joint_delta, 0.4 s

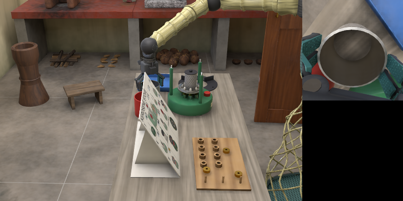R joints 85 48 75 80 90 71 -71, 844 -368 71, 0 0 -100, -97 -25 0, 112. Torso joints 734. Camera 1159 1412 943, -16 -87 -47, -98 19 -2

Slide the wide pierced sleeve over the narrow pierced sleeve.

R499500500499500498499460
